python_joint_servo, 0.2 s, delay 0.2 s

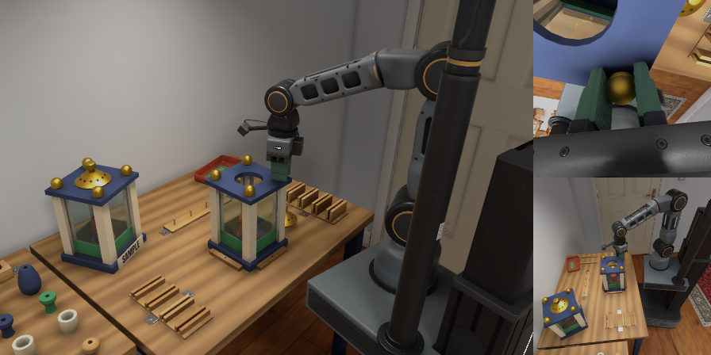R joints -25 -7 121 0 65 168, 351 140 1000, 0 1 -100, 61 -79 0, 24. Torso joints 414. Base. Camera -392 776 1516, 69 -55 -48, -61 -79 2
arm.servo_j([-0.444, -0.114, 2.109, 0.005, 1.143, 2.924])
arm.gripper.move(0.024)
torso.move(0.414)
base.move(0.000, 0.000, 0.000)

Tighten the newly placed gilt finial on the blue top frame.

arm.servo_j([-0.444, -0.113, 2.109, 0.005, 1.142, 2.861])
arm.gripper.move(0.039)
